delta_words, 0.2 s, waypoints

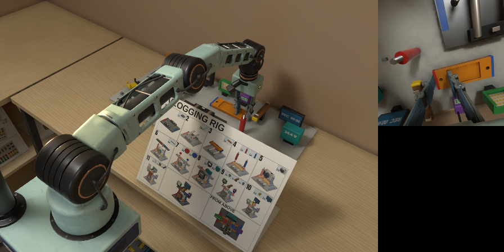R 252 875 1015, 7 99 8, -81 1 59, 34. Base. Camera 912, 3 69 73, 100 -5 0

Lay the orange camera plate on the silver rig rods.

R up 12 tipaway 0 close 34 B500500500
